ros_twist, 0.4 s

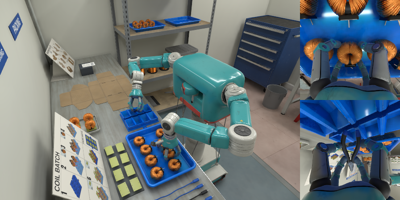R 475 -85 893, 39 59 -70, -28 80 52, 42, tips 0 -33 122, 38 0 123, 0 22 121, -19 0 121. L 437 250 824, 0 1 -100, 63 -78 -1, 56, tips 0 35 123, 36 0 123, 0 -34 123, -33 0 123. Base. Camera 795 757 1604, -37 -73 -58, -88 47 -2

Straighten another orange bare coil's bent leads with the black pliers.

right_twist: {linear: {x: 0.000, y: 0.000, z: 0.000}, angular: {x: 0.00, y: 0.00, z: 0.00}}
right_gripper: {position: 0.027}
right_thumb: {thumb_x: 0.000, thumb_y: 0.000, thumb_z: 0.000}
right_index: {index_x: 0.000, index_y: 0.000, index_z: 0.000}
right_middle: {middle_x: 0.000, middle_y: 0.000, middle_z: 0.000}
right_ring: {ring_x: 0.000, ring_y: 0.000, ring_z: 0.000}
left_twist: {linear: {x: 0.011, y: -0.022, z: 0.116}, angular: {x: -0.02, y: 0.04, z: 0.11}}
left_gripper: {position: 0.041}
left_thumb: {thumb_x: 0.000, thumb_y: 0.000, thumb_z: 0.000}
left_index: {index_x: 0.000, index_y: 0.000, index_z: 0.000}
left_middle: {middle_x: 0.000, middle_y: 0.000, middle_z: 0.000}
left_ring: {ring_x: 0.000, ring_y: 0.000, ring_z: 0.000}
cmd_vel: {linear: {x: 0.000, y: 0.000}, angular: {z: 0.000}}
